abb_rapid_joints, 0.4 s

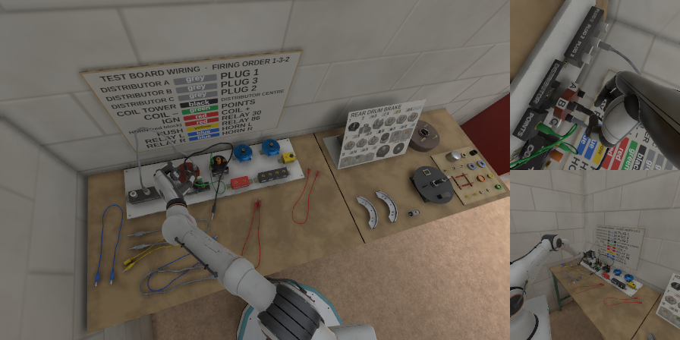R joints -48 61 66 -124 41 38, 785 522 131, 85 -41 -33, 41 91 -8, 10, tips 23 44 155, 25 89 156, 9 61 98, -14 59 85, -31 57 77. Torso joints 539. Base. Camera 359 365 989, 43 -14 -89, -9 -99 11
MoveAbsJ [-47.6,60.8,66.2,-124.1,41.1,37.6], vmax, fine, tool0;
g_MoveTo 9.5;
Set_thumb [23.2,44.1,154.5];
Set_index [24.9,88.6,156.0];
Set_middle [9.1,61.2,98.1];
Set_ring [-14.2,59.0,84.9];
Set_little [-31.4,57.0,77.4];
Set_torso [539.4];
Set_base [0.0,0.0,0.0];

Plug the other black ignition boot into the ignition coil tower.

MoveAbsJ [-49.4,51.7,69.3,-91.7,30.8,21.9], vmax, fine, tool0;
Set_thumb [23.6,44.3,155.0];
Set_index [24.7,89.1,155.9];
Set_middle [9.1,61.9,105.5];
Set_ring [-14.2,58.3,90.9];
Set_little [-31.0,56.9,82.3];
Set_base [-0.2,0.2,0.0];
